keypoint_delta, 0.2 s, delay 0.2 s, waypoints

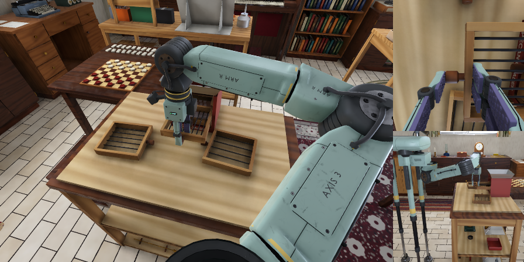R -49 423 398, -1 100 0, 24 1 97, 37. Base. Camera 538, 0 71 70, 100 0 0

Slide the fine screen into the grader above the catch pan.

R512500549509500538492500467 B500500500
